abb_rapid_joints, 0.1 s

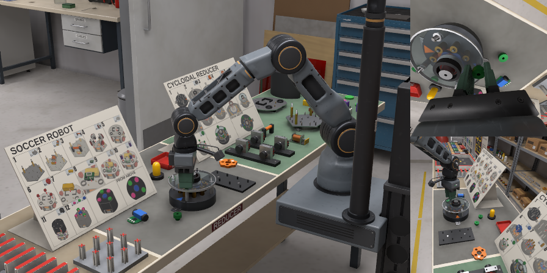R joints -42 30 98 0 52 -165, 411 316 92, 0 -1 -100, -46 89 0, 22. Torso joints 490. Base. Camera -544 1677 899, 51 -78 -37, -84 -54 -2
MoveAbsJ [-42.0,29.5,98.4,-0.1,52.4,-165.4], vmax, fine, tool0;
g_MoveTo 22.5;
Set_torso [489.9];
Set_base [0.0,0.0,0.0];

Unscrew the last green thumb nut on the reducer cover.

MoveAbsJ [-42.1,29.5,98.5,-0.1,52.4,-166.4], vmax, fine, tool0;
g_MoveTo 37.5;
